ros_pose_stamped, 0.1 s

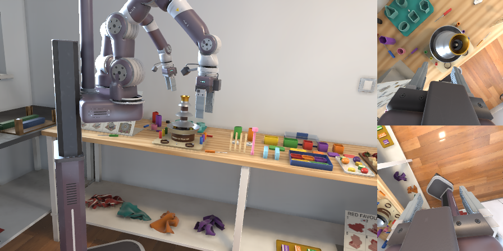R 277 -409 1136, 0 1 -100, -71 -70 0, 94. L 440 309 1118, 23 -2 -97, 0 -100 2, 59. Base. Camera -193 -1256 1337, 42 87 -25, 90 -42 6
right_pose: {position: {x: 0.2765, y: -0.4085, z: 1.1361}, orientation: {x: -0.922, y: 0.388, z: 0.001, w: 0.002}}
right_gripper: {position: 0.0940}
left_pose: {position: {x: 0.4403, y: 0.3089, z: 1.1179}, orientation: {x: 0.993, y: 0.002, z: 0.116, w: 0.010}}
left_gripper: {position: 0.0594}
base: {forward: 0.0000, left: 0.0000, turn_left: 0.000}

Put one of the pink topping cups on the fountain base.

right_pose: {position: {x: 0.2768, y: -0.4086, z: 1.1360}, orientation: {x: -0.922, y: 0.388, z: 0.000, w: 0.002}}
left_pose: {position: {x: 0.3903, y: 0.3392, z: 1.1133}, orientation: {x: 0.993, y: 0.059, z: 0.105, w: 0.008}}
base: {forward: -0.0001, left: 0.0001, turn_left: 0.000}
